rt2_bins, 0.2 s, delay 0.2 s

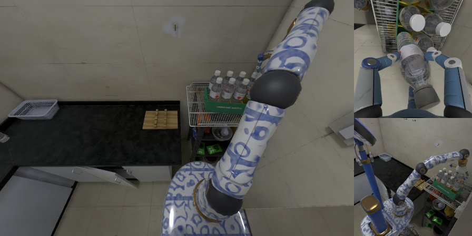R 555 -297 523, 25 -10 -96, 88 -39 27, 56, tips 0 -38 147, 32 18 146, -30 17 146. Base. Head 0 52. Camera 16 151 850, 62 0 -78, 0 -100 0

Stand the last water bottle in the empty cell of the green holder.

0 128 128 117 128 128 128 181 128 128 128 128 128 128 128 128 128 128 128 128 128 128
